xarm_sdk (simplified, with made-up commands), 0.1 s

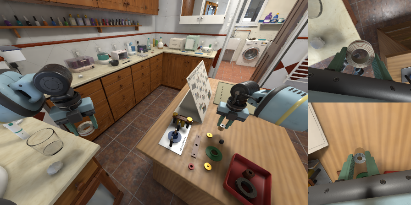R 619 -289 70, 0 1 -100, -36 -93 -1, 25. L 429 317 161, 0 -1 -100, 63 -77 0, 56. Base. Head 9 37. Camera 212 13 489, 79 12 -60, 15 -99 0
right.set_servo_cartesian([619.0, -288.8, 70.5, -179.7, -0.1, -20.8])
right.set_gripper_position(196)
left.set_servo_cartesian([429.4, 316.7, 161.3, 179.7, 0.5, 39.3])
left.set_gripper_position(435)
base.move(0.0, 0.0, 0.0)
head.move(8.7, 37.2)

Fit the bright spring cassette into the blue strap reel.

right.set_servo_cartesian([607.3, -245.0, 85.5, -179.6, 0.0, -20.8])
right.set_gripper_position(128)
left.set_servo_cartesian([429.6, 316.7, 161.0, 179.7, 0.5, 39.3])
left.set_gripper_position(375)
base.move(-0.1, -0.2, 0.0)
